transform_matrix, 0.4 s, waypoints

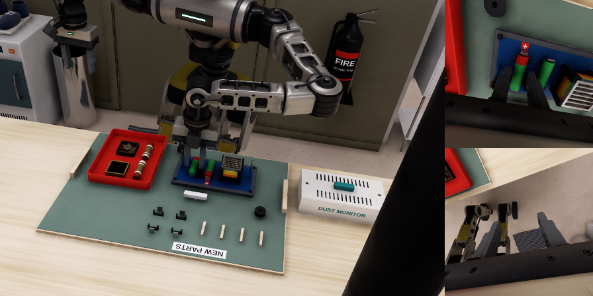R 323 -245 1024, 0 0 -100, 17 -98 0, 60. L 397 158 895, 1 0 -100, -26 96 0, 26. Camera 1172 513 1614, -74 -27 -62, -40 91 8
right matrix: 0.985 0.173 -0.001 0.323 0.173 -0.985 -0.001 -0.245 -0.001 0.001 -1.000 1.024; gripper: 0.060
left matrix: -0.965 -0.263 0.008 0.397 -0.263 0.965 0.001 0.158 -0.008 -0.001 -1.000 0.895; gripper: 0.026

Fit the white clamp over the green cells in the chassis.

left matrix: -0.965 -0.263 0.001 0.406 -0.263 0.965 0.000 0.163 -0.001 0.000 -1.000 0.985
